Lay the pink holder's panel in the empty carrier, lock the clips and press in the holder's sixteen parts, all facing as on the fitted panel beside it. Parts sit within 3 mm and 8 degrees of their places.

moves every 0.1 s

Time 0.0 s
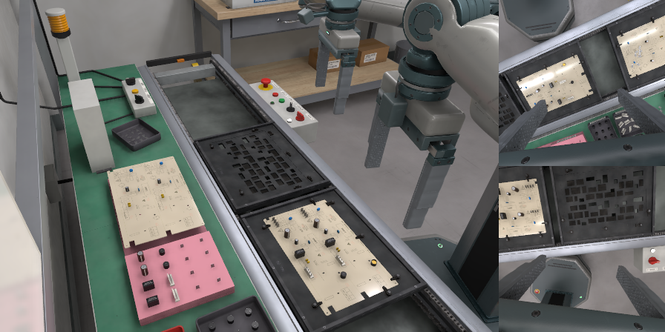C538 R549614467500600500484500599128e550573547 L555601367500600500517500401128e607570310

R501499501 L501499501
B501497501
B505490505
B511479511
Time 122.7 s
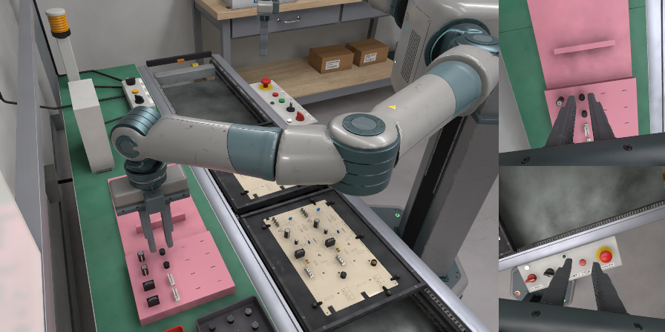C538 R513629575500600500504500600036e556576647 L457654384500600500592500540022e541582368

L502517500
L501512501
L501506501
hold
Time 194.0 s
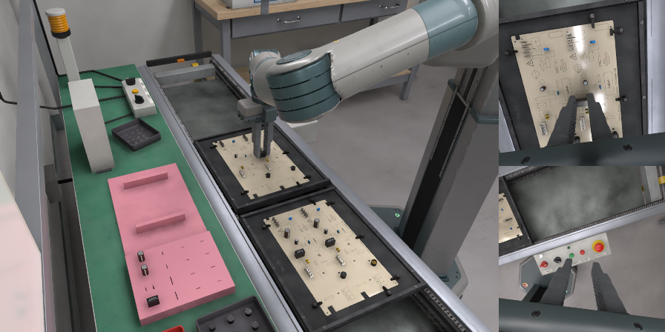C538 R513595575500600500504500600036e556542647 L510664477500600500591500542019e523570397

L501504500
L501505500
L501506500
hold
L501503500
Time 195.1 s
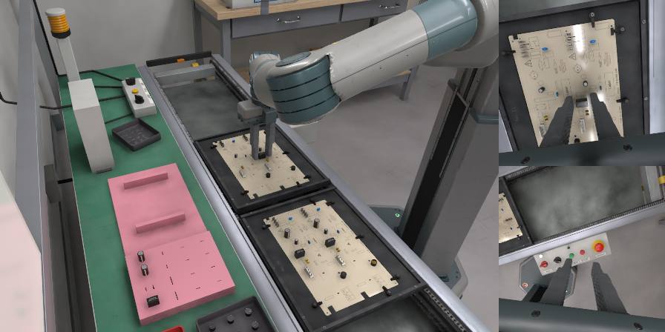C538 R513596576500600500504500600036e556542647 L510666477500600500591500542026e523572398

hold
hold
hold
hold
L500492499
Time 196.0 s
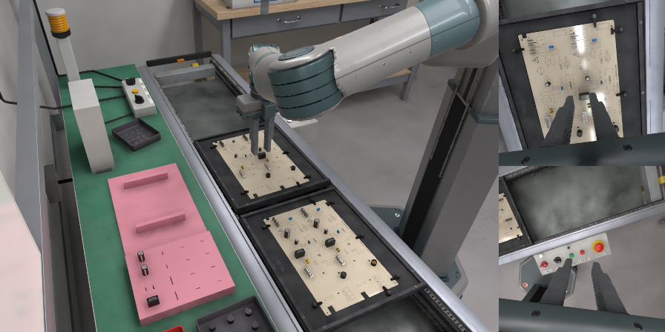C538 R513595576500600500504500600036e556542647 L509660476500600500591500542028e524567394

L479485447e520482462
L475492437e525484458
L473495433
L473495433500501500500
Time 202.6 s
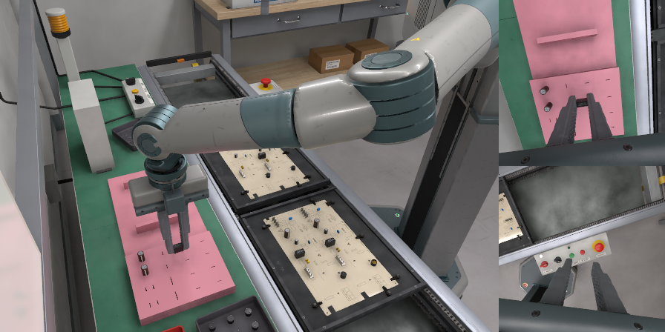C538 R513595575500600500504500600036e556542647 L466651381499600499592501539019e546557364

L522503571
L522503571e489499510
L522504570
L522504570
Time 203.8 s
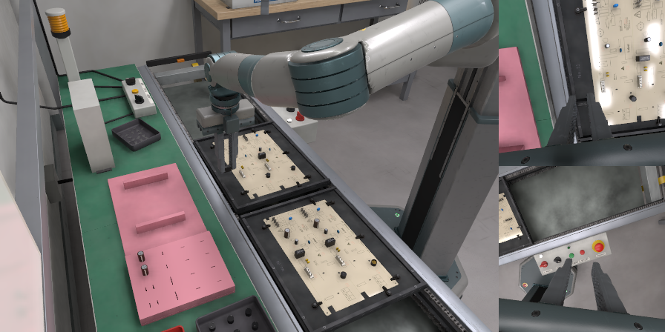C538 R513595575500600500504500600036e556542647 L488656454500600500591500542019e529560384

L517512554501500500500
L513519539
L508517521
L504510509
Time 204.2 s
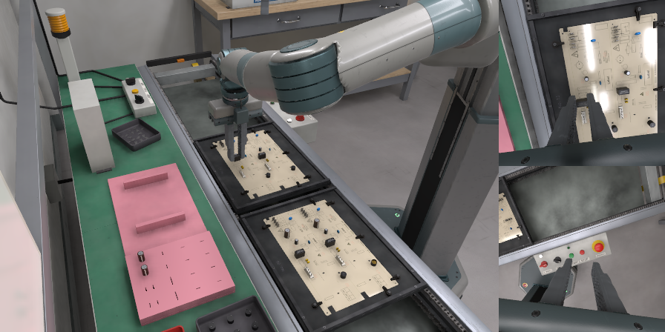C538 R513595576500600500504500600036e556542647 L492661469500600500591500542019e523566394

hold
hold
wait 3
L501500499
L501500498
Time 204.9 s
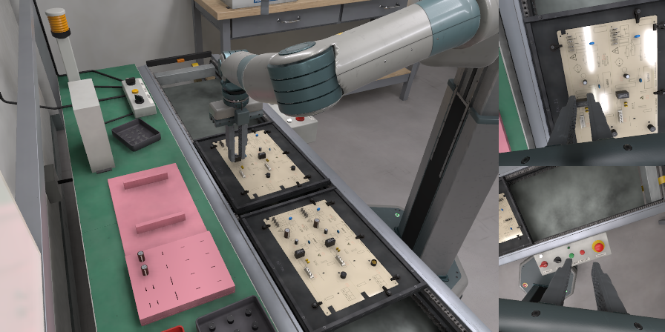C538 R513595575500600500504500600036e556542647 L492662470500600500591500542019e523566395

hold
hold
hold
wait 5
L500502500
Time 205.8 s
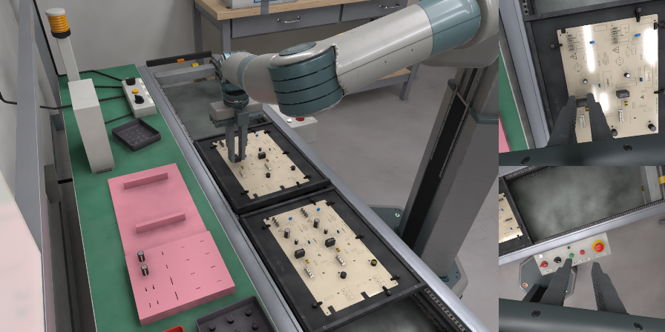C538 R513595575500600500504500600036e556542647 L492662469500600500591500542019e523566394

L500505500
L501507500
L501506500
L501505500
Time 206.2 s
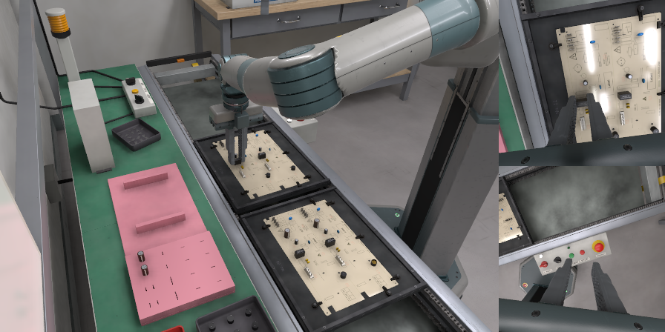C538 R513595575500600500504500600036e556542647 L492664469500600500591500542019e523568395

L501504500
L501504500
L501504500
hold
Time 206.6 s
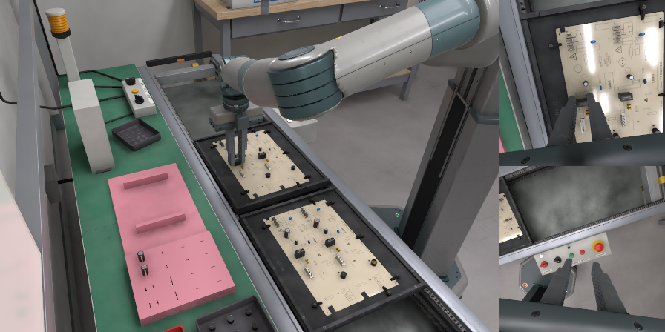C538 R513595575500600500504500600036e556542647 L492665469500600500591500542019e523568395

hold
hold
L501502500
L501500499500500500514
L501500499500500500507
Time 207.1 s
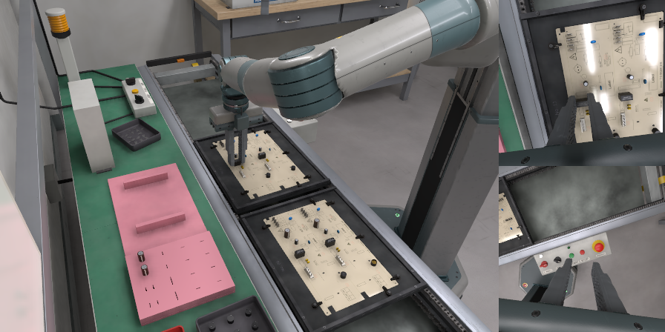C538 R513595575500600500504500600036e556542647 L492665469500600500591500542033e523568395

hold
hold
hold
hold
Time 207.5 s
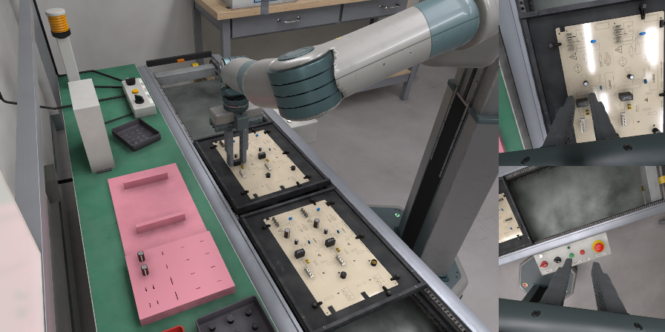C538 R513595575500600500504500600036e556542647 L492665469500600500591500542026e523568395

L501499500
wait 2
L501492500
L500485499e498488499
L497475493e500483494
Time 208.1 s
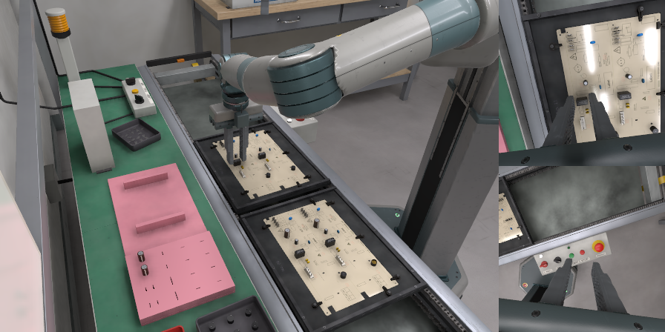C538 R513595575500600500504500600036e556542647 L492663469500600500591500542026e523567395

L493471483500500500496
L485476467
L478484453
L473492443
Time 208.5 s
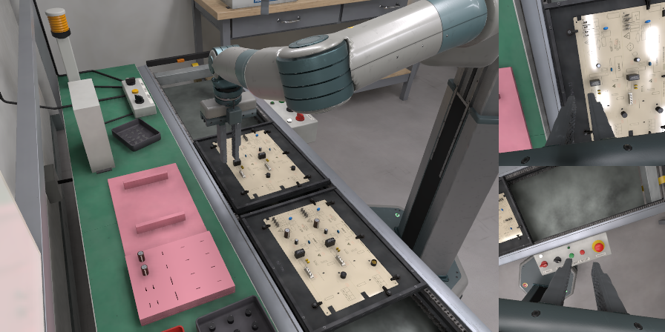C538 R513595576500600500504500600036e556542647 L487656458500600500591500542022e526561389

L471494440
L471494439500501500500
L471494439
L471494439e513495483
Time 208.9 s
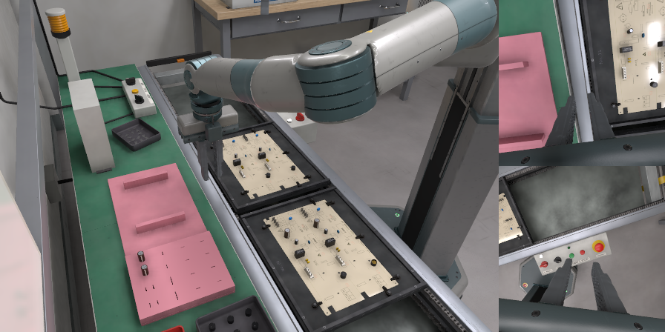C538 R513595575500600500504500600036e556542647 L478654441500600501591500541022e532560380

L471495439e511494486
L471494440500501501500
L471495440
L471494440
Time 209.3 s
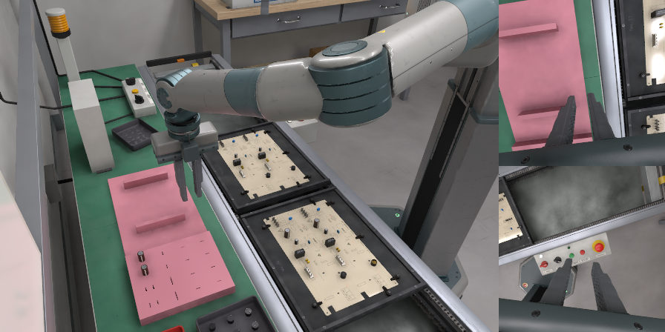C538 R513595575500600500504500600036e556542647 L466652418500600501591500540022e535558375

L471494439499501501500
L471494439
L471494440
L470494440
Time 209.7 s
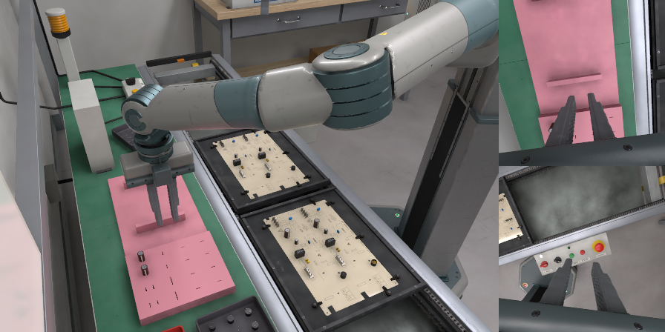C538 R513595575500600500504500600036e556542647 L456651398500600501592500540022e536559375

L471495442
L475500451499501500500
L482506463
L490508478
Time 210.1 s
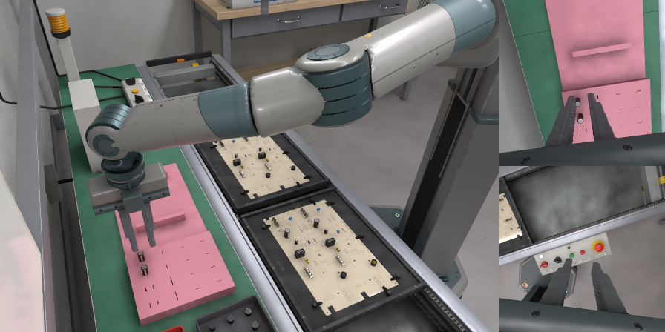C538 R513595575500600500504500600036e556542647 L448651383501600501592499539022e531562381

L496505490499500501500
hold
hold
hold
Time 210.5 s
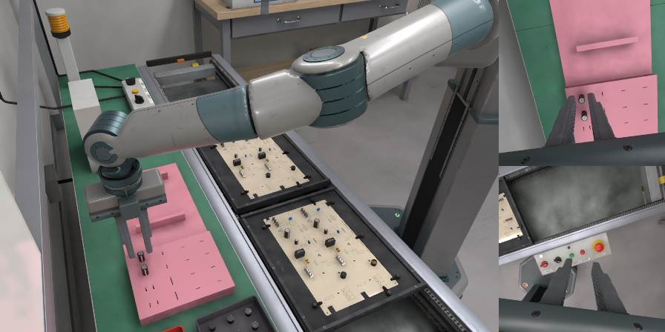C538 R513595575500600500504500600036e556542647 L447653380500600501592500539022e530563383

L501498501
hold
hold
L502498502
L502497502
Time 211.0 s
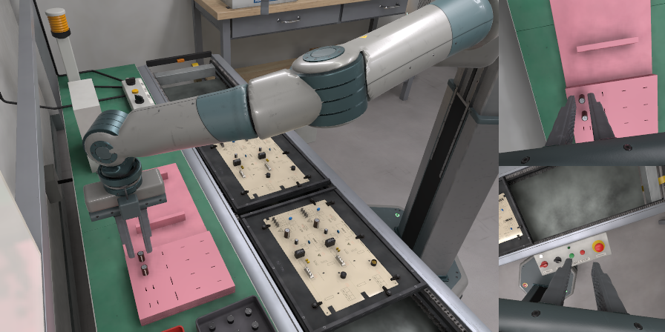C538 R513595575500600500504500600036e556542647 L447652380500600500592500539022e530563382

hold
hold
hold
L501504500
L501509500500499500500
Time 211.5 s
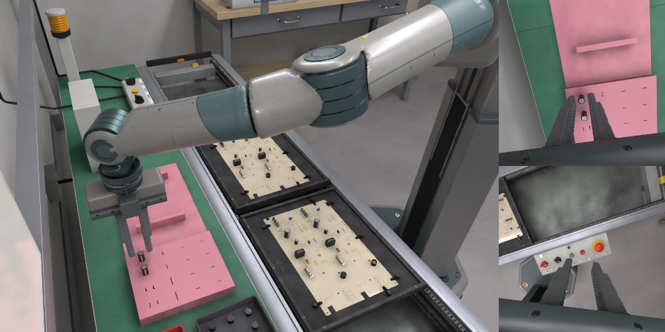C538 R513595575500600500504500600036e556542647 L447652380500600500592500539022e530563382

L501511500
L501509500
hold
L502501500
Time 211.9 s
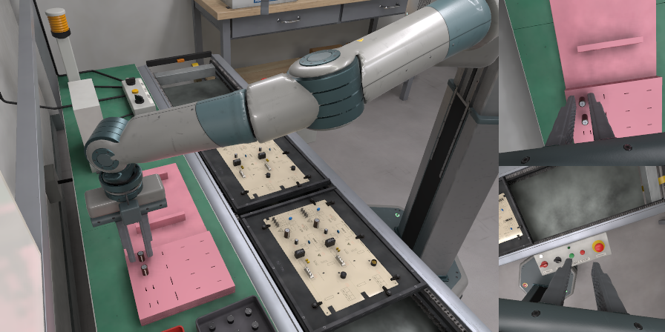C538 R513595575500600500504500600036e556542647 L447656380500600500592500540022e529565384

hold
L502498500500500500486
hold
hold
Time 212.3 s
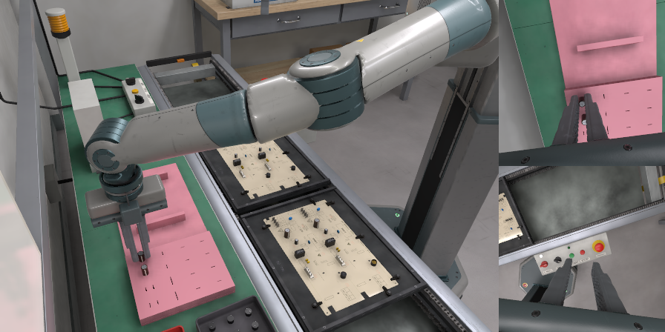C538 R513595575500600500504500600036e556542647 L447656380500600501592500540011e529565384

hold
L502499501
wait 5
L502499500
hold
hold
L502497500
L502494500
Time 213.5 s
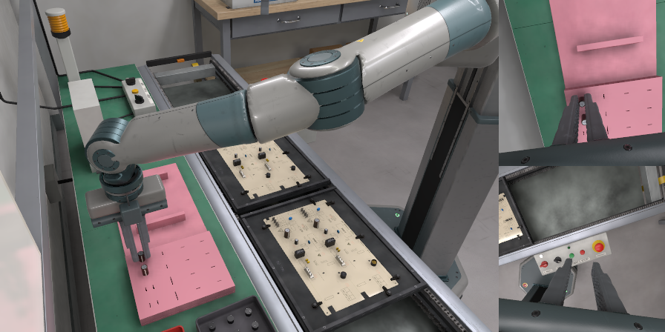C538 R513595575500600500504500600036e556542647 L447656380500600501592500540011e530565384

L502490500
L503485502
L507481510
L513480522
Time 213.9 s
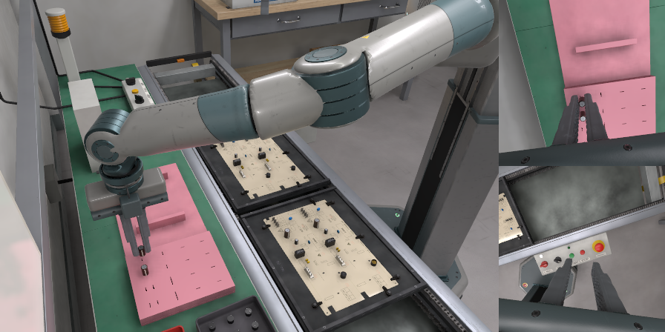C538 R513595575500600500504500600036e556542647 L448651381500600500592500540011e531563382

L520485538e511484483
L527493550
L531500559
L532502562
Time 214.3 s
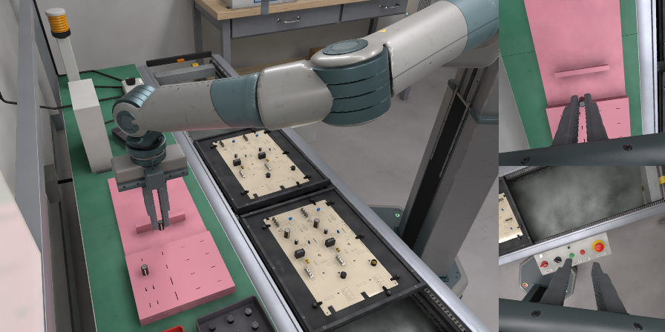C538 R513595575500600500504500600036e556542647 L455649395500600500592501540011e535558375

L532503562501499500500
L532503563
L533503563
L533503563
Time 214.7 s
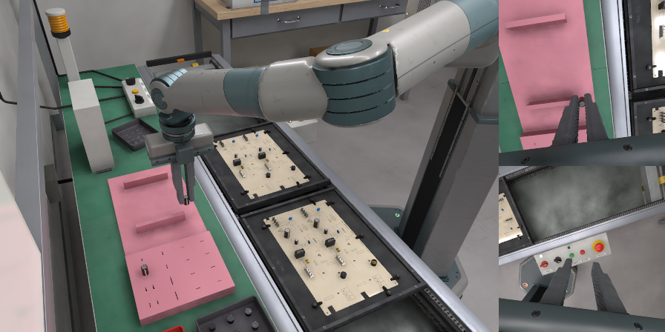C538 R513595575500600500504500600036e556542647 L467651418499600500591501541011e536557374

L533503562
L532504562500499499500e486501517
L532504562
L532503562
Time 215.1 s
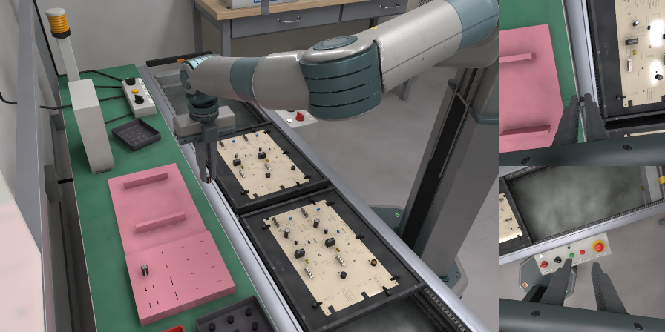C538 R513595575500600500504500600036e556542647 L476652436499600500591501541011e533558378

L532503562
L533503561
L533503562
L533503562e480507533
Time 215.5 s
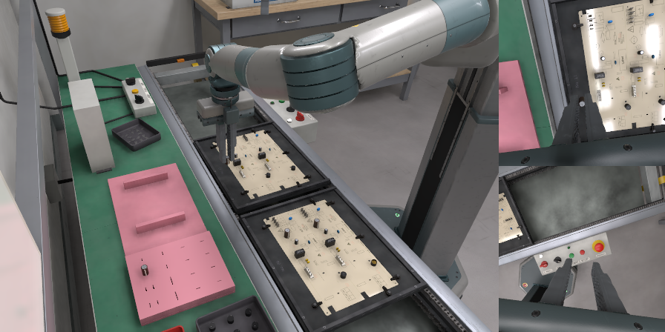C538 R513595575500600500504500600036e556542647 L488653460500600500591500541011e527560386

L532504562e479507537
L532504561501499500500e479508541
L532504561
L531505559
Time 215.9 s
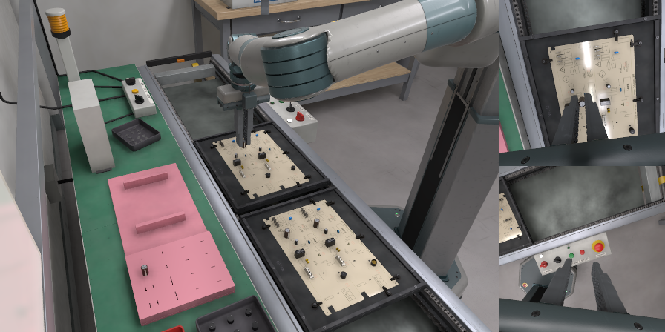C538 R513595576500600500504500600036e556542647 L498655480499600500591500542011e520562399

L526512548
L518518534
L510517518
L505510507
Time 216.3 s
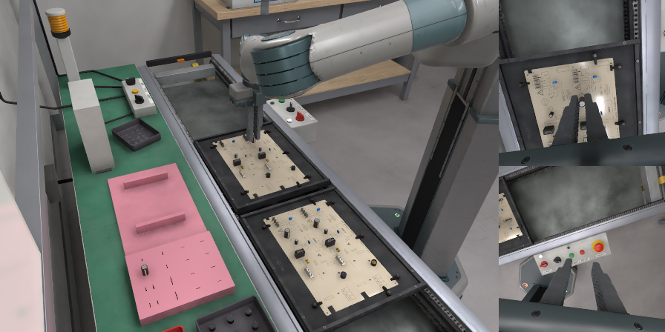C538 R513595576500600500504500600036e556542647 L504660492500600500591500542011e516567411

hold
hold
hold
hold
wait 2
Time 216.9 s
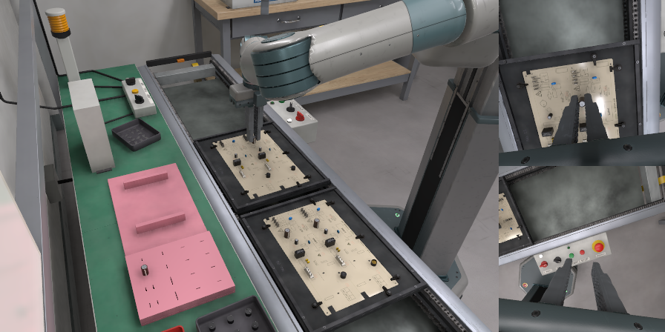C538 R513595576500600500504500600036e556542647 L504661492500600501591500542011e517568411

L500499498
hold
hold
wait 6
L501503499
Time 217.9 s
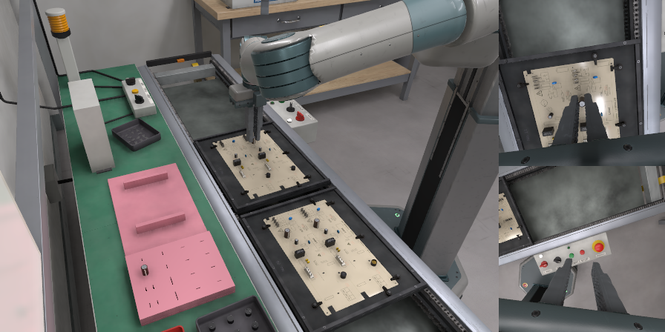C538 R513595576500600500504500600036e556542647 L504661491500600501591500542011e517568411

L501506499
L501508499
L501506499
L500504499
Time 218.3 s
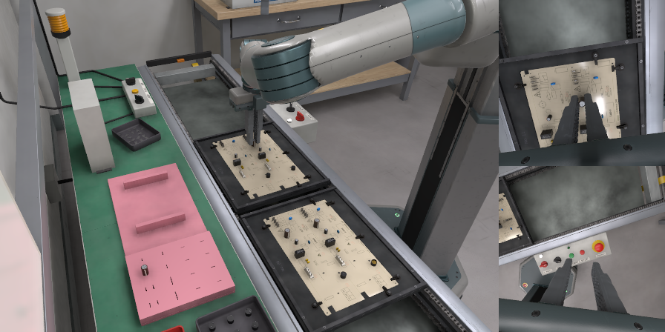C538 R513595576500600500504500600036e556542647 L504663491500600501591500542011e517570411

L500504499
L500504500
L501503500
L501503500
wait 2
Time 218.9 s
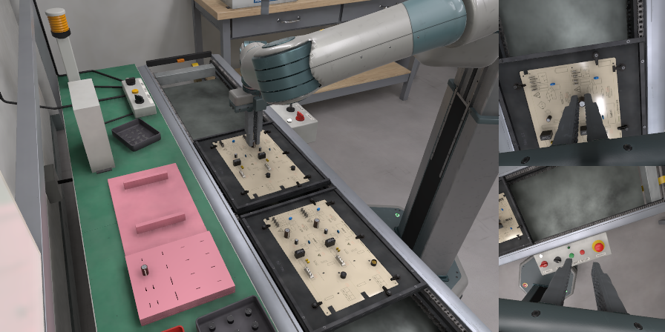C538 R513595575500600500504500600036e556542647 L504664491500600500591500542011e517570411

L501501500500500500500
L501500500500500500507
hold
hold
L501499499
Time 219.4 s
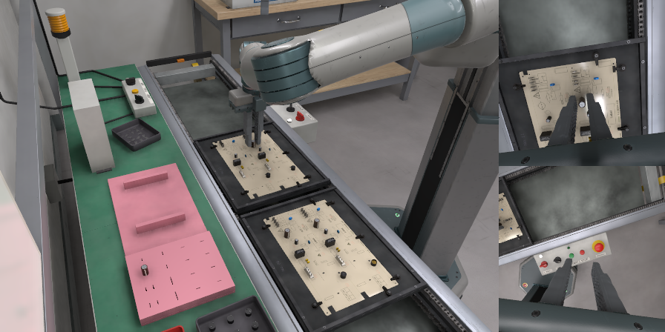C538 R513596576500600500504500600036e556542647 L504664491500600500591500542018e517570411

hold
hold
hold
L501492499
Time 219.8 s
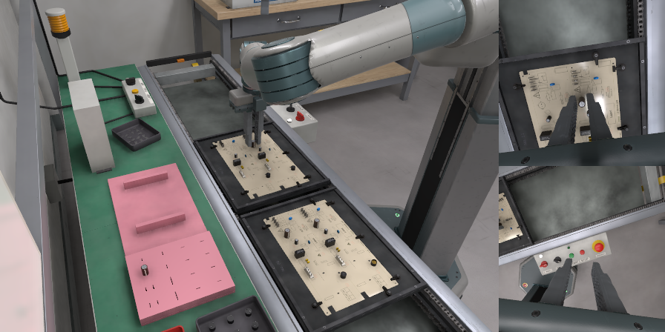C538 R513595576500600500504500600036e556542647 L504664491500600500591500542018e517570411

L500485498
L497475491
L493472480500500500504
L485477463e508478470
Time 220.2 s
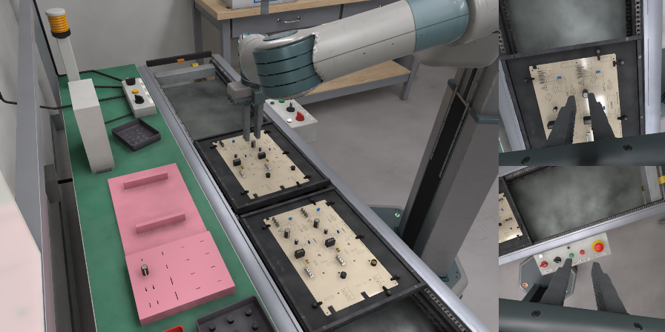C538 R513595576500600500504500600036e556542647 L502657488499600500591500542022e517566408

L479486448e514483461
L474492438
L473495434
L472496433500501500500
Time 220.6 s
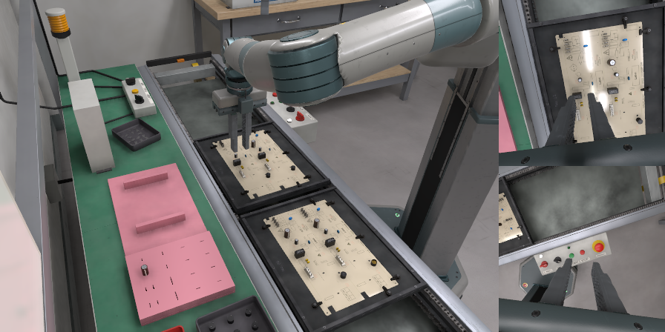C538 R513595575500600500504500600036e556542647 L493654468500600501591500542022e523561394

L472496434
L472496434
L472496434e519492472
L472496434
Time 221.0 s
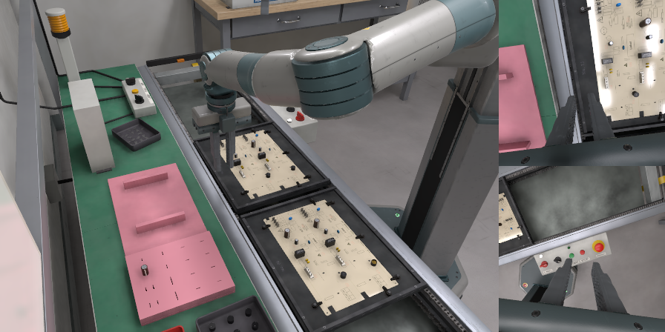C538 R513595575500600500504500600036e556542647 L484653446500600501591500541022e531559381

L472496434
L473496434
L472496434
L472496434499501501500
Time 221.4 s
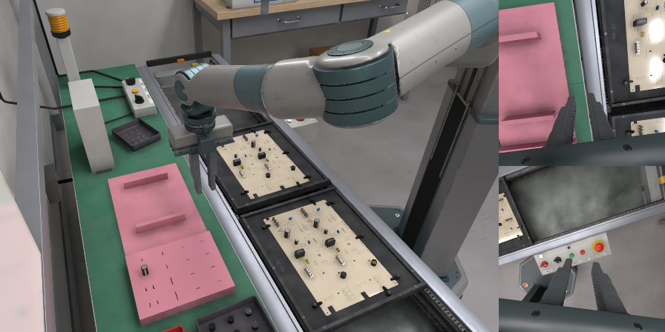C538 R513595575500600500504500600036e556542647 L475652427500600501591500541022e537557373

L472495435
L473495435
L473496435
L473496434e496502503
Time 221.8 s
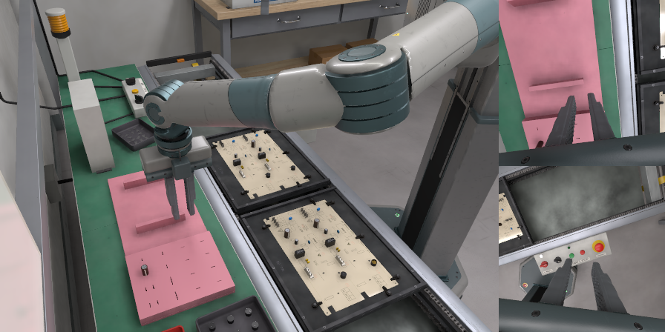C538 R513595575500600500504500600036e556542647 L464651402500600501591500540022e540558370

L472496434e493501507
L472495435500501500500
L473496437
L477501446
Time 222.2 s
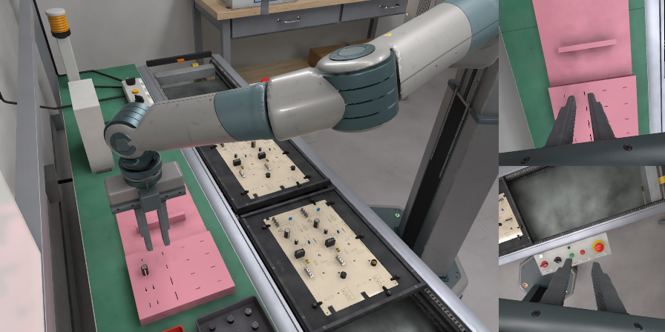C538 R513595575500600500504500600036e556542647 L454650380500600502592499540022e537558373

L482507458499500501500
L490508475
hold
hold
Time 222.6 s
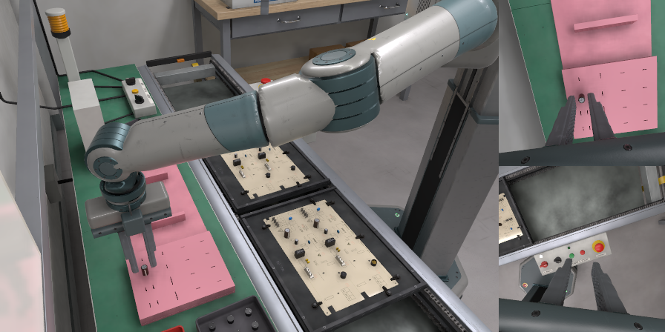C538 R513595575500600500504500600036e556542647 L451653372500600501592499540022e533562378

hold
hold
hold
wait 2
L501498502
